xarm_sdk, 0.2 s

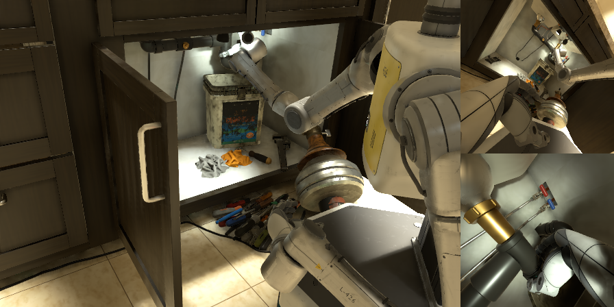R 630 -826 420, 87 -33 -37, -35 -94 0, 46, tips 13 19 134, 26 81 135, 7 82 135, -11 44 65. L 232 -32 233, -57 -79 -24, -81 59 -2, 71, tips 11 -7 134, 25 -94 135, 6 -95 135, -11 -95 131. Base. Camera 256 788 820, 18 -87 -47, -97 -23 4
right.set_servo_cartesian([630.0, -825.5, 420.5, -179.7, -68.3, -21.0])
right.set_gripper_position(379)
right.move_thumb(13.4, 19.2, 133.9)
right.move_index(26.0, 81.1, 135.4)
right.move_middle(7.2, 82.3, 135.3)
right.move_ring(-10.7, 44.0, 64.7)
left.set_servo_cartesian([231.8, -32.4, 233.3, -176.2, -76.0, -129.7])
left.set_gripper_position(585)
left.move_thumb(11.5, -6.9, 133.6)
left.move_index(25.4, -94.3, 135.0)
left.move_middle(6.2, -94.7, 135.2)
left.move_ring(-11.2, -95.0, 131.4)
base.move(0.0, 0.0, 0.0)

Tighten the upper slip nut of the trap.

right.set_servo_cartesian([630.0, -826.4, 420.7, -179.6, -68.2, -15.1])
right.set_gripper_position(259)
right.move_thumb(15.5, 47.6, 126.7)
right.move_index(24.6, 67.3, 132.9)
right.move_middle(6.7, 68.5, 131.7)
right.move_ring(-10.7, 45.0, 61.7)
left.set_servo_cartesian([231.7, -32.4, 233.3, -176.2, -76.0, -129.8])
left.move_thumb(11.0, -7.1, 133.6)
left.move_index(25.4, -94.5, 135.0)
left.move_middle(6.2, -94.6, 135.2)
left.move_ring(-11.2, -95.1, 131.4)
base.move(0.1, 0.0, 0.0)
